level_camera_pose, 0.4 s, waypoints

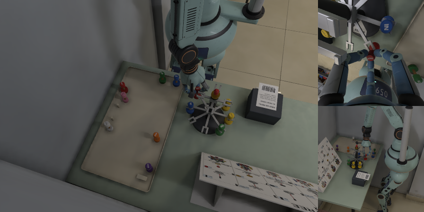R 104 796 477, 26 97 0, -80 21 57, 18, tips 0 -16 146, 14 8 146, -16 9 146. Base. Camera 1677, -6 89 45, 100 7 0
R526699369526597500420521557018t500500500i500500500m500500500 B500500500

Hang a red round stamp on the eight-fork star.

R528699365525597500420520557003t500506497i492495496m507495496
